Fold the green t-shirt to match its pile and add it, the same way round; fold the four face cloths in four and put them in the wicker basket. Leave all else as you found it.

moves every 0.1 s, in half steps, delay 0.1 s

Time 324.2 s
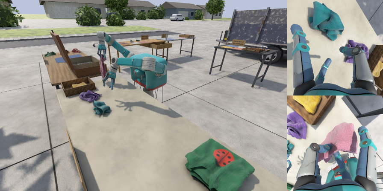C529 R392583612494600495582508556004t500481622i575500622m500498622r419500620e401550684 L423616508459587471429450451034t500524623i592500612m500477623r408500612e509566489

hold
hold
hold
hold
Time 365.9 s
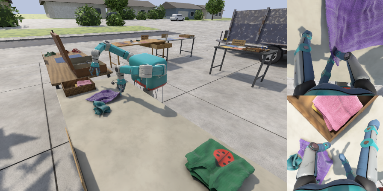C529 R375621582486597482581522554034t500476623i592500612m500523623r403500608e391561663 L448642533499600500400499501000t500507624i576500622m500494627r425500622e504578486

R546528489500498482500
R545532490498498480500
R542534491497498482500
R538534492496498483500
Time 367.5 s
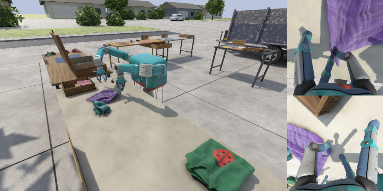C529 R393636577513597480583500556034t500476623i592500612m500523623r403500608e388570659 L447637533500600500400500500000t500507624i576500622m500494627r425500622e503576487

L489428504500494500500
L487422503500494500500
L489422504499494502500
L490420502497492503500e502458520
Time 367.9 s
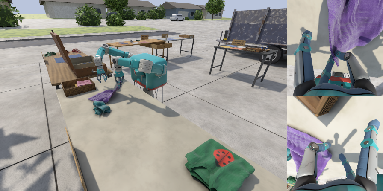C529 R393636577513597480583500556034t500476623i592500612m500523623r403500608e388570659 L445622533500600500400500495000t500507624i576500622m500494627r425500622e503569490

L490420502496492505500
L490420502496492507500
L490422502496492507500
L490420502495492506500
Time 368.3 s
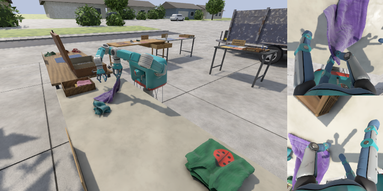C529 R393636577513597480583500556034t500476623i592500612m500523623r403500608e388570659 L442605534496600498401496490000t500507624i576500622m500494627r425500622e504561494

L489422504495492506500
L490420502496490507500
L490420502498490506500
L492422504498492506500
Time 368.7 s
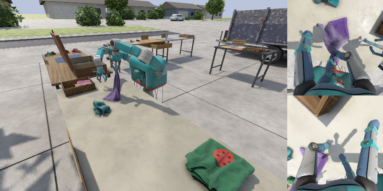C529 R393636577513597480583500556034t500476623i592500612m500523623r403500608e388570659 L440588534491599494402491483000t500507624i576500622m500494627r425500622e503553499

L492426501495492506500e501464533
L492432501495494506500e508456538
L495444503498494506500e507464532
L496456502
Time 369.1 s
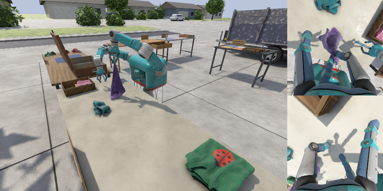C529 R393636577513597480583500556034t500476623i592500612m500523623r403500608e388570659 L437572534488599491403486478000t500507624i576500622m500494627r425500622e503545507

L498470499499498502500
L499480502499498502500e503488513
Le506490508
hold
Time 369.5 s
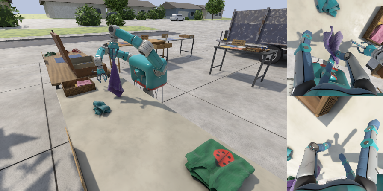C529 R393637577513597480583500556034t500476623i592500612m500523623r403500608e388571659 L436565534486599490404484476000t500507624i576500622m500494627r425500622e504542511

hold
hold
hold
hold
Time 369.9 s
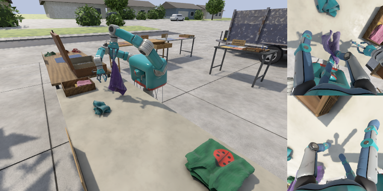C529 R393636577513597480583500556034t500476623i592500612m500523623r403500608e388571659 L437565534486599490404484475000t500507624i576500622m500494627r425500622e504541511

hold
hold
hold
hold
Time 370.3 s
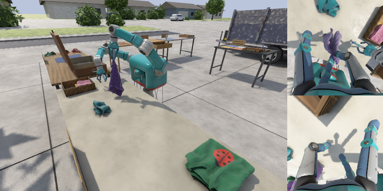C529 R393636577513597480583500556034t500476623i592500612m500523623r403500608e388570659 L437565534486599490404484475000t500507624i576500622m500494627r425500622e504541511

hold
hold
hold
hold
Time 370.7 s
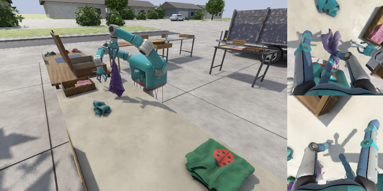C529 R393636577513597480583500556034t500476623i592500612m500523623r403500608e388571659 L437565534486599490404484475000t500507624i576500622m500494627r425500622e504541511

hold
L502496501
hold
hold
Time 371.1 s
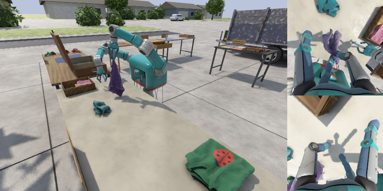C529 R393636577513597480583500556034t500476623i592500612m500523623r403500608e388571659 L437565534486599490404484475000t500507624i576500622m500494627r425500622e504541511

hold
hold
hold
hold
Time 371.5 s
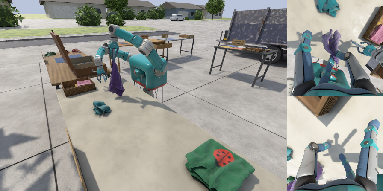C529 R393636577513597480583500556034t500476623i592500612m500523623r403500608e388571659 L437565534486599490404484475000t500507624i576500622m500494627r425500622e504541511

hold
hold
hold
hold
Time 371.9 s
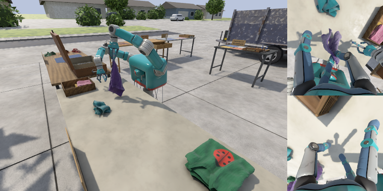C529 R393636577513597480583500556034t500476623i592500612m500523623r403500608e388571659 L437565534486599490404484475000t500507624i576500622m500494627r425500622e504541511

hold
hold
hold
hold
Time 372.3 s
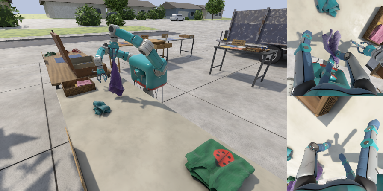C529 R393636577513597480583500556034t500476623i592500612m500523623r403500608e388571659 L437565534486599490404484475000t500507624i576500622m500494627r425500622e504541511

hold
hold
hold
hold
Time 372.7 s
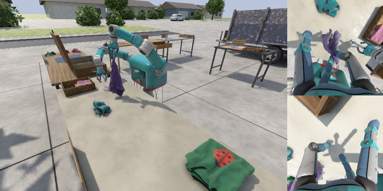C529 R393636577513597480583500556034t500476623i592500612m500523623r403500608e388571659 L437565534486599490404484475000t500507624i576500622m500494627r425500622e504541511

hold
hold
hold
hold
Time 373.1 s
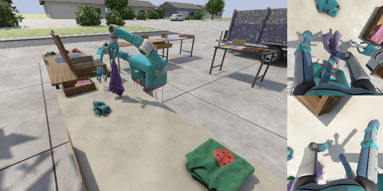C529 R393636577513597480583500556034t500476623i592500612m500523623r403500608e388571659 L437565534486599490404484475000t500507624i576500622m500494627r425500622e504541511

hold
hold
hold
hold
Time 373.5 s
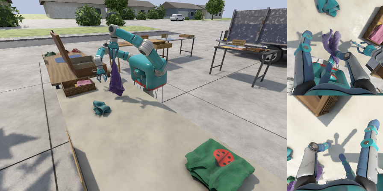C529 R393636577513597480583500556034t500476623i592500612m500523623r403500608e388571659 L437565534486599490404484475000t500507624i576500622m500494627r425500622e504541511

hold
hold
hold
hold
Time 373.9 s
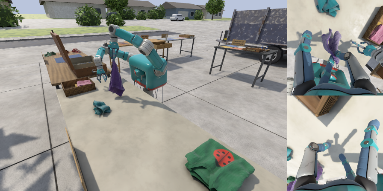C529 R393636577513597480583500556034t500476623i592500612m500523623r403500608e388571659 L437565534486599490404484475000t500507624i576500622m500494627r425500622e504541511

hold
hold
hold
hold
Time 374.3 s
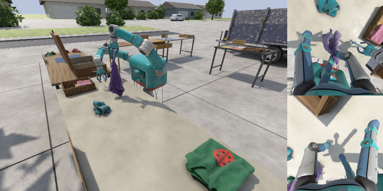C529 R393636577513597480583500556034t500476623i592500612m500523623r403500608e388571659 L437565534486599490404484475000t500507624i576500622m500494627r425500622e504541511

hold
R502496501498500499500 L503496500500502500500
R503494500496500499500 L503494500500504500500
R504490501493498496500 L504494501500508500500
R506484502491498495500 L506492502500512500500
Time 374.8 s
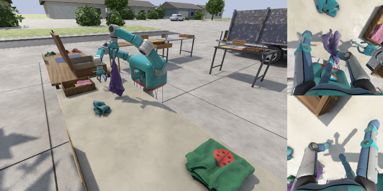C529 R394636577514597479583501556034t500476623i592500612m500523623r403500608e388571659 L437565534486599490404484477000t500507624i576500622m500494627r425500622e504541511

R506482502489500491500 L507490501500516500500
R507478501486500488500 L508488499500520500500
R510474501483500489500 L508488499500524500500e510494498
R513472500479500488500 L508486499500528500500e514490502
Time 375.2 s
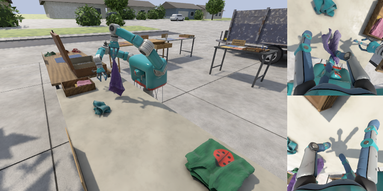C529 R395633577520594471582500557034t500476623i592500612m500523623r403500608e387572664 L438564534485599492402484488000t500508624i576500622m500494627r425500622e505542510

R515470497476500485500 L511482499500532500500e511494499
R515470497477500484500 L511482499500534500500
R517470496477498484500 L511484499500534500500
R517474496476498482500 L511484499498534499500
